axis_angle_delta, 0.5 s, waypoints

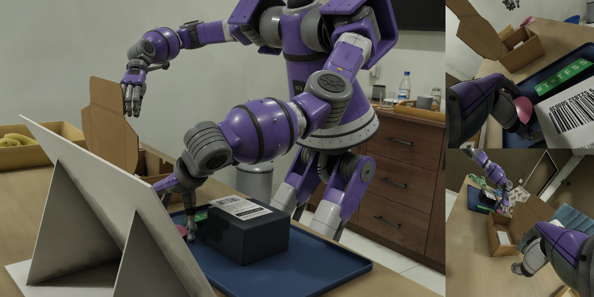R 446 -262 167, 15 19 -97, 60 77 24, 30, tips 15 25 124, 21 69 125, 4 69 126, -12 70 122. L 583 219 19, 0 0 -100, -17 99 0, 84, tips 15 2 124, 21 -96 125, 4 -96 125, -12 -97 122. Base. Camera 1024 987 417, -57 -79 -25, -82 57 4

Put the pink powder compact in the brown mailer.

right position: 0.0 0.0 0.0; gripper: 3.0; thumb: 0.0 0.0 0.0; ring: -0.1 0.1 0.0
left position: 0.0 0.0 -0.2; rotation: 0.69 -0.55 0.48 0.3; gripper: 6.1; thumb: 0.0 -1.2 0.0; index: 0.0 1.4 0.0; middle: 0.0 1.2 0.0; ring: 0.0 1.2 0.0
